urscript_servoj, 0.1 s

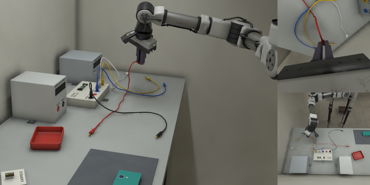R joints 68 90 -82 89 -113 96 -51, 787 -306 134, 15 -35 -92, 91 -31 27, 9. Torso joints 655. Camera 303 1064 524, 31 -89 -34, -93 -35 6
servoj([1.1851, 1.5701, -1.4308, 1.5458, -1.9669, 1.6832, -0.8889])
rq_move(234)
set_torso([0.655])

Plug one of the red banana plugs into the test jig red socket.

servoj([1.2239, 1.5003, -1.3570, 1.6414, -1.9259, 1.6558, -0.6758])
rq_move(254)
